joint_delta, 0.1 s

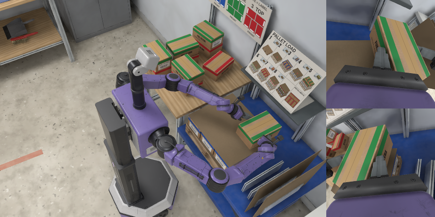R joints 93 72 74 81 130 37 -46, 657 -392 212, 68 49 -54, 39 -87 -30, 0. L joints 76 -12 97 53 22 50 55, 657 -230 209, 70 -47 -54, -37 -88 30, 0. Torso joints 684. Base. Camera -287 -892 1705, 28 53 -80, 87 -49 -2

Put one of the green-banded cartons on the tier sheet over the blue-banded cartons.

R496500505506510501491500 L498496503501498491504501 B500500500
